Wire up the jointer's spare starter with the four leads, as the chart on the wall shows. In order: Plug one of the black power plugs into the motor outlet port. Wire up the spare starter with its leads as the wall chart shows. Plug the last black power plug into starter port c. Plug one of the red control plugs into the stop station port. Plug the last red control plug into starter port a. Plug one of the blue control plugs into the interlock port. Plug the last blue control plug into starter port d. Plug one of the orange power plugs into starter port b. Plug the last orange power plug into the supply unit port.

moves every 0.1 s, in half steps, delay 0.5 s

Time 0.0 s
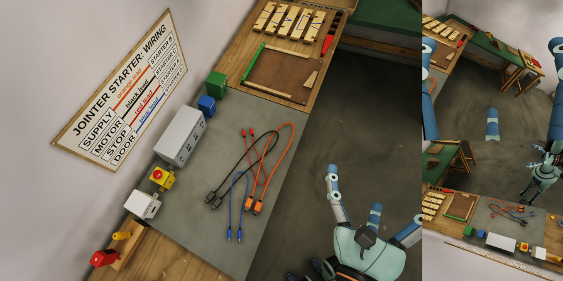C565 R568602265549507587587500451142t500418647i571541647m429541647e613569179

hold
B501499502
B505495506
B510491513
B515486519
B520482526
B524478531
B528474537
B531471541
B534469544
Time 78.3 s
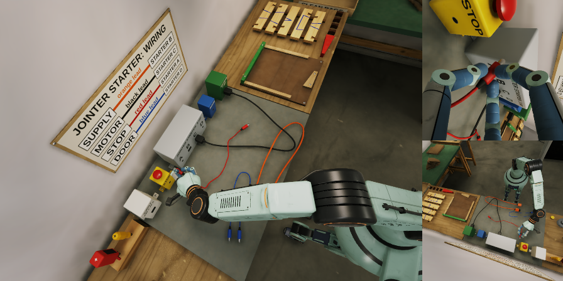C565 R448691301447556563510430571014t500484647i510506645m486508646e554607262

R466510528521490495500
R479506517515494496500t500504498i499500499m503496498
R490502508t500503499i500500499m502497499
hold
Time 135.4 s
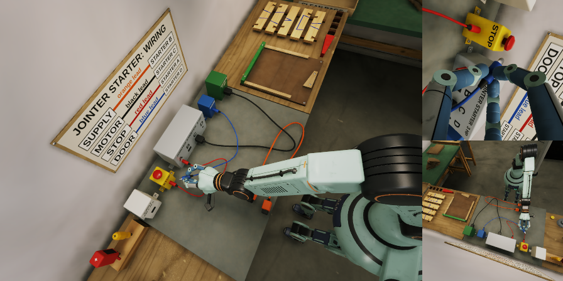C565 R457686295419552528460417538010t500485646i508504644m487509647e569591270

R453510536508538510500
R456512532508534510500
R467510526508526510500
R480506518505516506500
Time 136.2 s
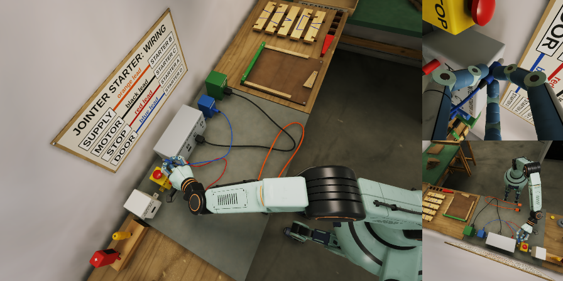C565 R438687310440541569490411544011t500485646i508505644m486509646e550615264

Rt500504498i499500499
hold
R502500501
R501506506
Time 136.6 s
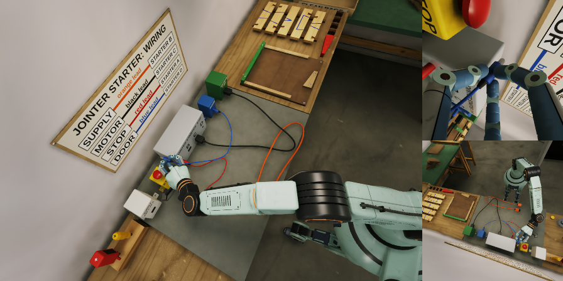C565 R437688311442539571492410543013t500485646i510505646m486509647e548618264

R499510512
R501512513
R505512511
R506512509
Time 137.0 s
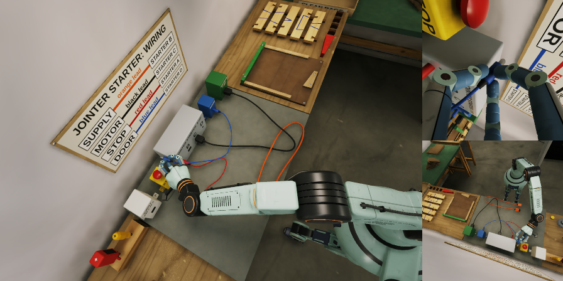C565 R437687311441538571493410543012t500486646i509505644m485509647e548618264

R506514509
R506512509m503493498
Ri497499499m503492498
Rt500503499i495498498m504492498
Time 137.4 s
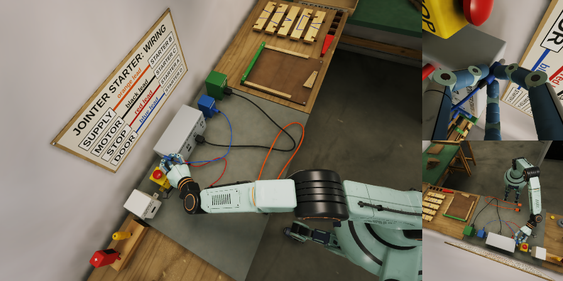C565 R437689313441538571494410543012t500486646i509506645m486510647e548619265

Rt500504498i493497497m504492497
Rt500503499i495498498m504494498
Rt500501499i498499499m501498499
R503508507t500499500i501501500m499501500
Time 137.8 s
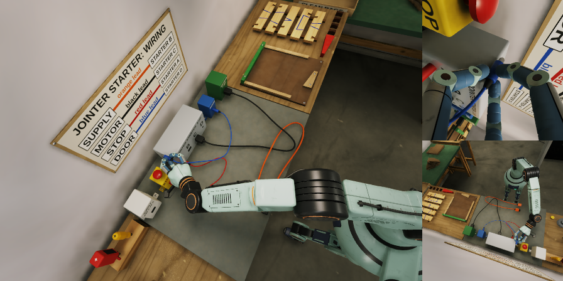C565 R437690314441538571494410543013t500486646i512507646m487510647e548619266

Rt500498500i501501500m498500500
hold
hold
Rt500501500i498498499m503495498
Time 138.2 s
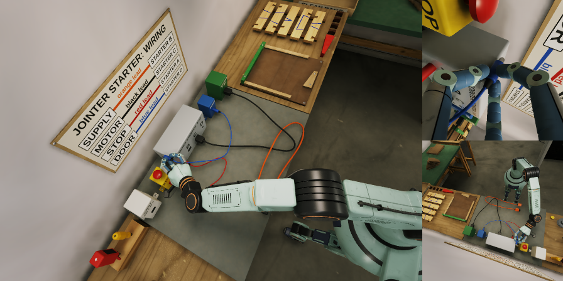C565 R437690314441538571494410543013t500486646i512507646m488511647e548619266

Rt500504498i494495497m507493496
hold
Ri493496497m507495497
R499500497t500504498i492495496m507495496
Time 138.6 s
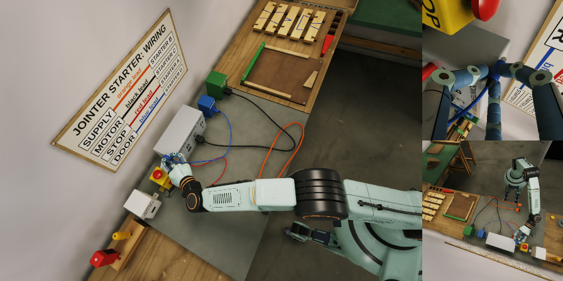C565 R438691314441538571494410543017t500485646i514509646m486511647e548619266

R501492488t500505498i491495496m508495496
R517486475497500501500t500506498i490495496m509494495
R542484464492500504500t500507497i490495495m510494494
R564490464488500511500t500508497i490495495m511494494
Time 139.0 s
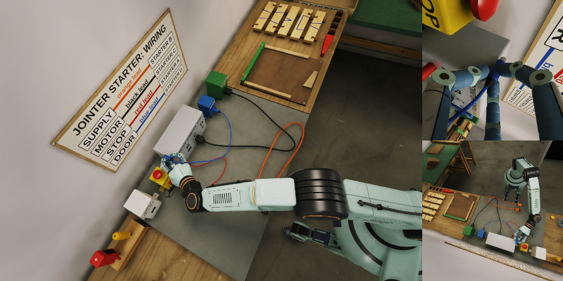C565 R438691314441538571494410543014t500486645i514508646m487508646e548619266

R579498474484500513500t500509496i489494494m512493493
R584502502484498513500i488494493m513493493
R581504537484498513500t500510495i487493492m514492492
R575508560483498515500i486492491m515491491
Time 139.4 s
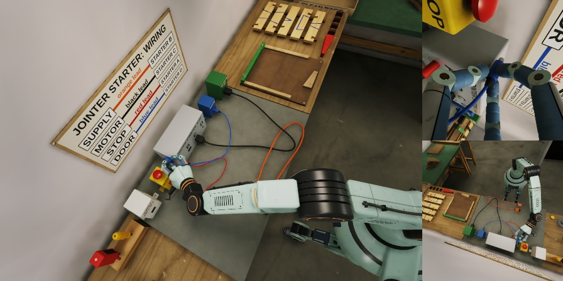C565 R442688309440539570495411545012t500486645i513507645m488507646e551613264

R574508566483500515500t500511494i485492491m516490490
R574508566484500513500t500512494i484491491
R574508566484498513500t500513493i483491490m517489489
R568514571483498515500i482490489m518489488
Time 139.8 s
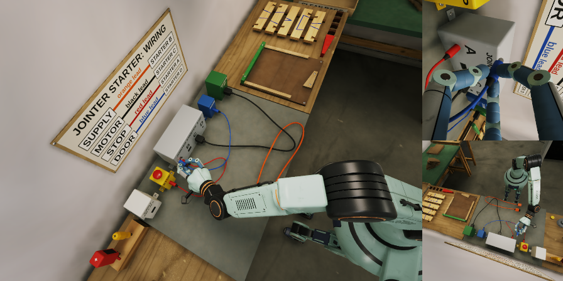C565 R459688309435541564503417555012t500487645i512507645m488508645e560600266

R557520576483500515500t500514492i481490488m519488487
R541528582484500513500
R525536588483498515500
R509546589483498515500
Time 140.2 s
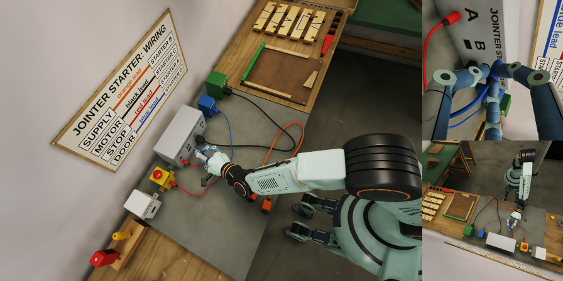C565 R475690324430541558511425566011t500487645i512507645m488507645e568593276

R497550588483498515500
R489560572483498515500t500515491i480489486m521487486
R484574552484498516500t500518490i477488484m523486484
R484570530486498513500t500519488i475486481m525485481
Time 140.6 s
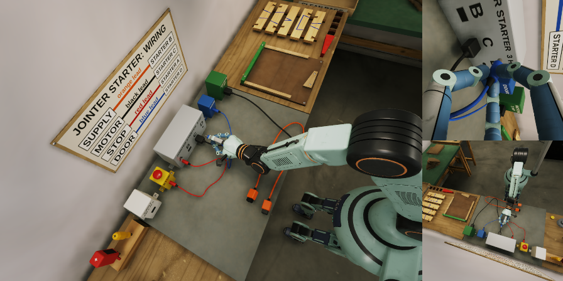C565 R484696341425541552517436575011t500487645i512507645m488507645e571595288

R488552514492498509500t500520488i474486480m526484480
R493528503497500505500t500518490i476487483m524485483
R497512501t500513493i481490488m519488488
R498502499499500502500
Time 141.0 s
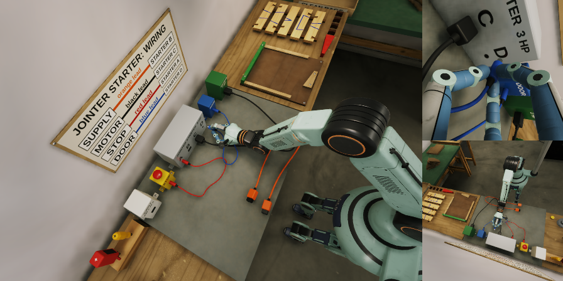C565 R482709357420539546523449583011t500488645i512507645m488507645e567609302

R500500500
hold
hold
hold
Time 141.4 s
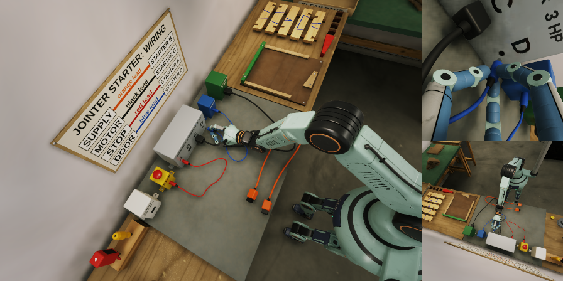C565 R480717359418537544524453585010t500488645i512507645m488508645e564616305

hold
R491502503500498500500
R484502506502496501500
R483502507
R484500509
R484500509
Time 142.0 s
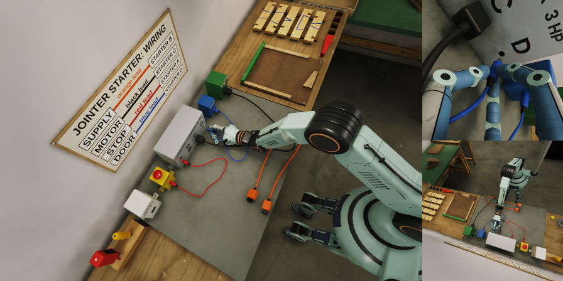C565 R480717359418537544524454585011t500487645i512507645m488508645e564616305

R484500509
R482500509
R478502511t500516491i478489485m522486485
R478502511t500519489i476487482m525485482
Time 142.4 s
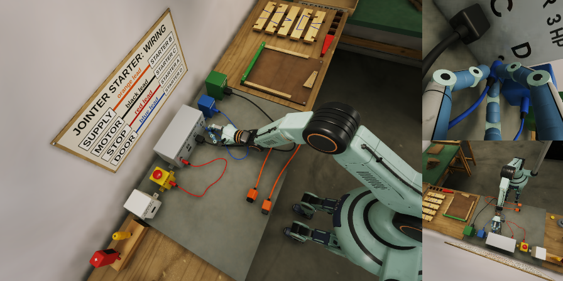C565 R477717360417537542523454585011t500487645i512507645m488508645e563618306

R474502513t500521487i474486480m528484479
R480502511i474485480
hold
R482504509
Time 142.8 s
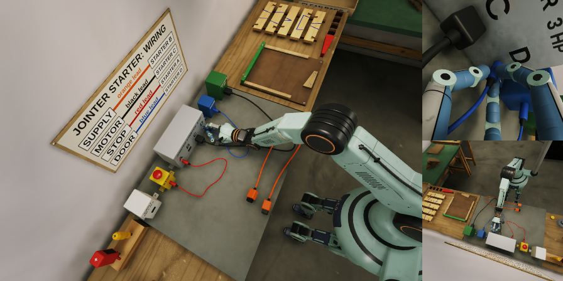C565 R474717361417537542523454585011t500487645i511507645m488507645e562620306

hold
Rt500524484i471483475m532483473
R487502505t500528480i466480468m537480466
R492502504t500529479i466480467m537480465
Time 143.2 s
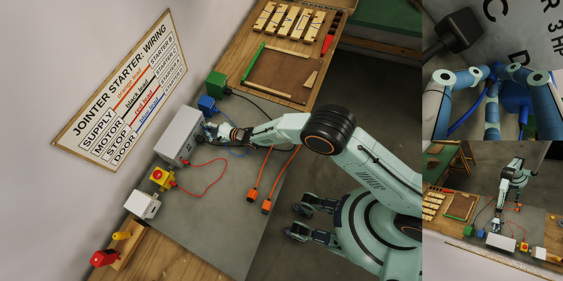C565 R473717362417537542523453585010t500487644i511506644m487506645e562621306

R497500501
R502500497t500523486i472483477m531483476
R504500498t500508496i489494494m512493494
Rt500499500i501500500m499500500
Rt500497500i503501500m497501500
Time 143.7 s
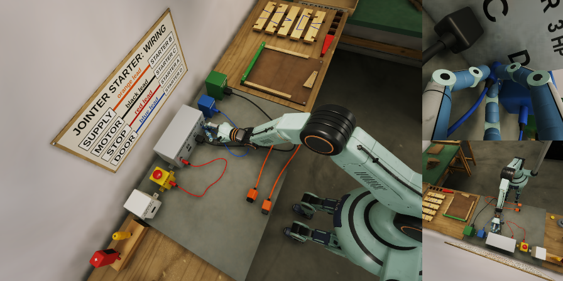C565 R473717362417536542523453585010t500488644i511506644m488506645e562621306

R501500498
hold
hold
hold
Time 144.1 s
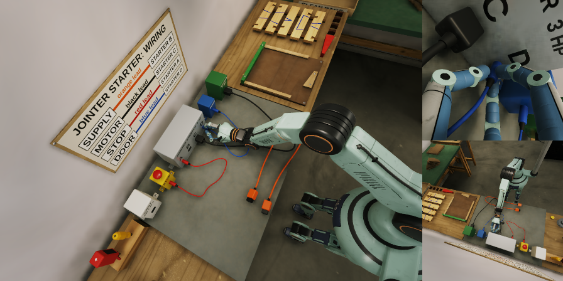C565 R473717362417536542523453585012t500486645i512507645m487507646e562620306

R503498499
R508492496
R517484490t500498500i502501500m499501500
R531476483m499501500
R541470480t500497500i503502500m497502500
R538472480t500496501i503502501
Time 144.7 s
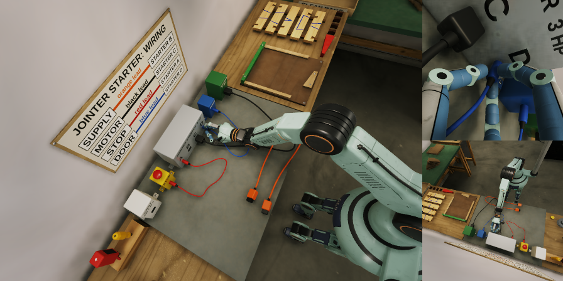C565 R474717362417537542523453585016t500485644i514508645m485508645e562620306

R527480485t500496502i503502502m497502501
R515490493t500496502i503502502
hold
Rm499501500
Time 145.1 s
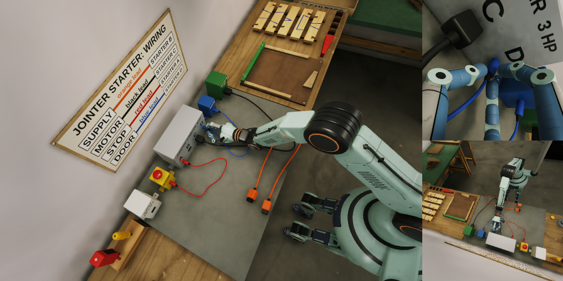C565 R479713359417537542523453585019t500483644i515508645m484509646e566613305

hold
Rt500494500i506503500m495504500
R505496493501496498500t500491500i508505500m493505500
R510488485501490498500
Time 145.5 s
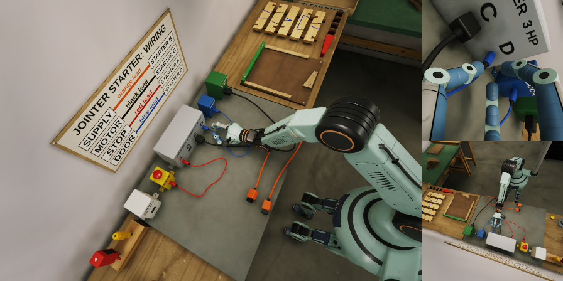C565 R484709356417536542523453585028t500478646i519511646m481510646e568609303

R520478475501480496500
R527470465502470494500
R531472458503466492500
R535480453501464491500
R537488450501464491500
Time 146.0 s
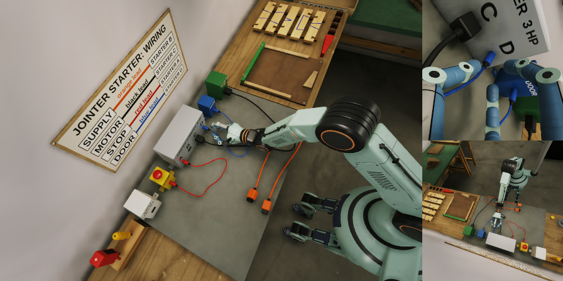C565 R484709355416537541521453586041t500471647i525514647m475514646e569608303

R537494450503464492500
R537496450503464492500
R538498449501464491500
R535500449501464491500
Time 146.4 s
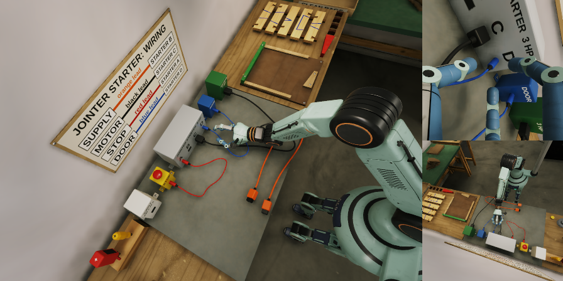C565 R490703347411540523500451587047t500468647i527516647m473516646e576600303

R536500447501462491500
R538500449501462491500
R536500447501464491500
R535500449501464491500
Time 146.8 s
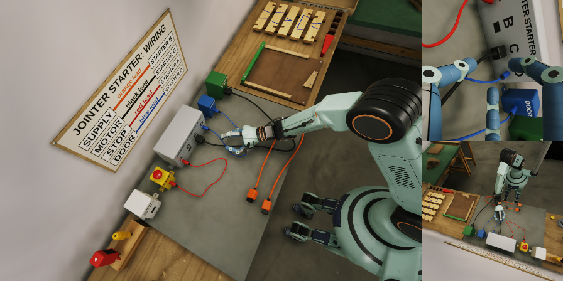C565 R499702336411546501475450583047t500468647i527516647m473516646e582596304

R535500449500462493500
R535500449502464494500
R535500449503464492500
R535504446501464491500
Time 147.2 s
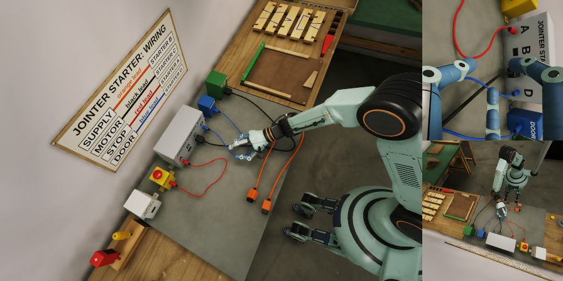C565 R507702324417551478451451572047t500468647i527516647m473516646e585593303

R535512446501462491500
R531522451501464491500
R529528454501464491500
R527534458503464492500
